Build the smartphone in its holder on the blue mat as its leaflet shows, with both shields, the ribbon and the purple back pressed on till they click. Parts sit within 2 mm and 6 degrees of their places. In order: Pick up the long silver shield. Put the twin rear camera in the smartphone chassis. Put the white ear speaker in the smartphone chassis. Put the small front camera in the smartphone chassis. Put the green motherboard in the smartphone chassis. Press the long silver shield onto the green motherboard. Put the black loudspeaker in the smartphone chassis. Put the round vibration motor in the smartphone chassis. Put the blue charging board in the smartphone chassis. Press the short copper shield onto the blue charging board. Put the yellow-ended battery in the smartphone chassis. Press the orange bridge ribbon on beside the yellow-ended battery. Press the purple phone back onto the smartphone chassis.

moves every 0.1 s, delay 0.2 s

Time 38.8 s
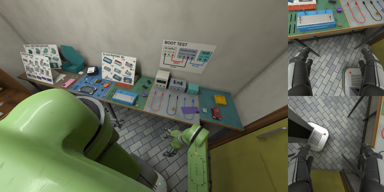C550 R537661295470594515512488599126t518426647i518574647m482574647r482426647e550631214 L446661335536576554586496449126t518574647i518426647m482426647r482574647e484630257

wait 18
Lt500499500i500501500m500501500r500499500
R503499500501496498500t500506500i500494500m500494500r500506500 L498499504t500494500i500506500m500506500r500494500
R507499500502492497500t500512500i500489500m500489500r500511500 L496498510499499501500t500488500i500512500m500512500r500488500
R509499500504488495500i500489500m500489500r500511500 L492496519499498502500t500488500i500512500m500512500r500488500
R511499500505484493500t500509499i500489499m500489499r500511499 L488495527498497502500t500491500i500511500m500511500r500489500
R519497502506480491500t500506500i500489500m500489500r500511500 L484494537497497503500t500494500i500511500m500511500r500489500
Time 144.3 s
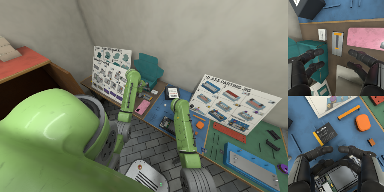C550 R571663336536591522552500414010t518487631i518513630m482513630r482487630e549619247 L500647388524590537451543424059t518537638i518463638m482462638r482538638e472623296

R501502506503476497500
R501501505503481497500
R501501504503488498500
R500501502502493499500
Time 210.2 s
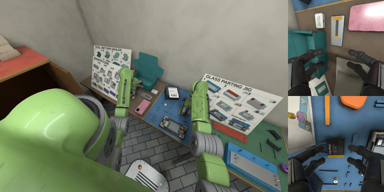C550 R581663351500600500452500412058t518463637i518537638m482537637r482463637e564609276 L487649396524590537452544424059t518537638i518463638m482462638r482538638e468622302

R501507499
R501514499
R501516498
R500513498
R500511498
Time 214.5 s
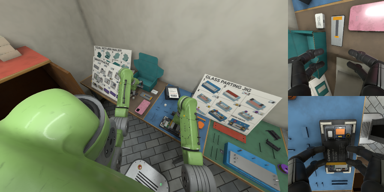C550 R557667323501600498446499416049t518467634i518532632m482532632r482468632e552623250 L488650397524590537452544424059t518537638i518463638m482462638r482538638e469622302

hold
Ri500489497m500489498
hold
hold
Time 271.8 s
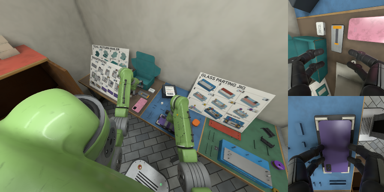C550 R548667327500600501446501416058t518464643i518538643m482538642r482461643e549624252 L488649397524590537452544424059t518537638i518463638m482462638r482538638e469622303

R500499498t500503499i500494499m500494499r500507499
Rt500501500i500498500m500498500r500502500
Rt500500501i500501501m500501501r500500501
Rt500499502i500502502m500502502r500499502
Rt500498503i500502503m500502503r500498503
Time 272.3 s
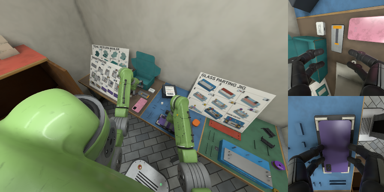C550 R548667327500600501446500416058t518463643i518538643m482538643r482461643e549624252 L488649396524590537452544424059t518537638i518463638m482462638r482538638e469622302

Ri500502503
R501499499t500498502
R501496499r500498501
R501492499t500498501r500498501
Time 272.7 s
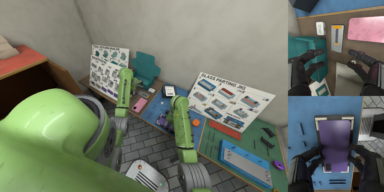C550 R548666327500600501446501416061t518463646i518540646m482540645r482460646e549624252 L488649397524590537452544424059t518537638i518463638m482462638r482538638e469622302

R500489499m500501500
R500488499t500498500i500502500m500502501r500499500
Rt500497500m500503501
R501496498t500497499i500503499m500503500r500499499
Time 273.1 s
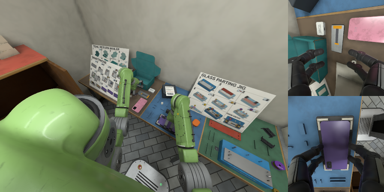C550 R548663327500600501446501416063t518461647i518540646m482540646r482458647e549622252 L488649396524590537452544424059t518537638i518463638m482462638r482538638e468622302

Ri500502500
R500499499500501500500t500498500r500499500
R500500499t500499500i500501500
hold
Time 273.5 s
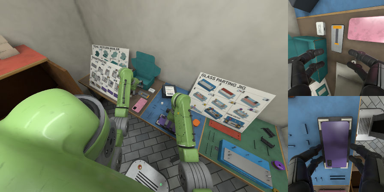C550 R548662327500600501446501416069t518458646i518543646m482543646r482457646e549621252 L488649396524590537452544424059t518537638i518463638m482462638r482538638e469622302

hold
R501492498
R503484498
R514477495502500498500
R526474491504500497500
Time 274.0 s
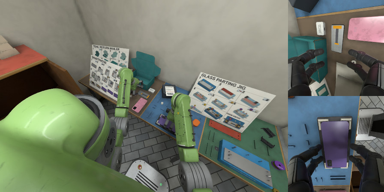C550 R548661327500600501446501416070t518457646i518543646m482543646r482457646e549621252 L488649396524590537452544424059t518537638i518463638m482462638r482538638e469622302

R539475487506500496500e509488482 Le500501501
R548479485507500495500
R552481484508500494500
R553482484508500494500
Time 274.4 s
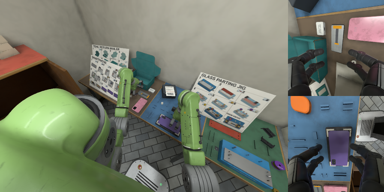C550 R558651324503600506446507416071t518457646i518543646m482543646r482457646e552616248 L488649396524590537452544424059t518537638i518463638m482462638r482538638e469623302

R553481484508500494500
R553482483508500494500
R553482483508500493500
R553482484508500493500
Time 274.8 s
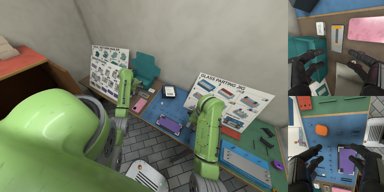C550 R579644319510598518447521418071t518457646i518543646m482543646r482457646e556617240 L488650397524590537452544424059t518537638i518463638m482462638r482538638e468624302

R551483485508500494500
R547485485508500494500
R538487488506500495500
R529490490505501496500
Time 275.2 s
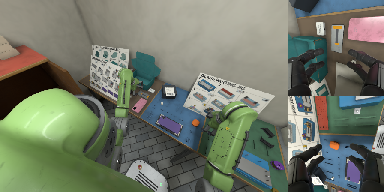C550 R603636312519593530450536421071t518457646i518543646m482543646r482457646e561619235 L488650397524590537452544424059t518537638i518463638m482462638r482538638e468624302

R518493494
R510496496502500498500
R506497497
R504498497
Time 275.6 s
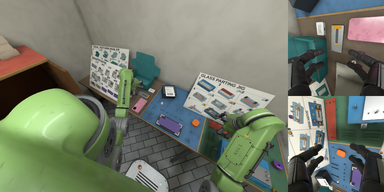C550 R613633309523591536451543424071t518457646i518543646m482543646r482457646e563620234 L488650397524590537452544424059t518537638i518463638m482462638r482538638e468624302

R503498498
R501499499
hold
hold
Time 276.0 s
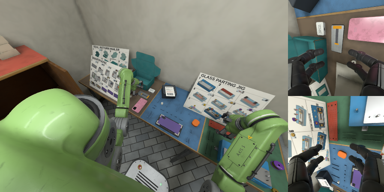C550 R616632309524590537452544424071t518457646i518543646m482543646r482457646e563620234 L488650397524590537452544424059t518537638i518463638m482462638r482538638e468624302

hold
hold
hold
hold
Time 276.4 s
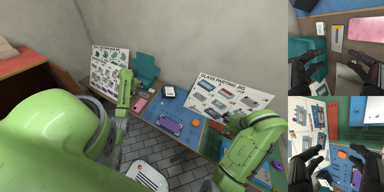C550 R616632309524590537452544424071t518457646i518543646m482543646r482457646e563620235 L488650397524590537452544424059t518537638i518463638m482462638r482538638e468624302

hold
hold
hold
hold
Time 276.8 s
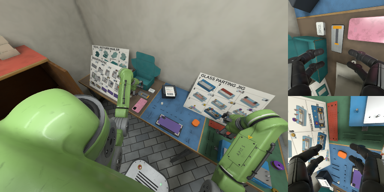C550 R616632309524590537452544424071t518457646i518543646m482543646r482457646e563620235 L488650397524590537452544424059t518537638i518463638m482462638r482538638e468624302

done
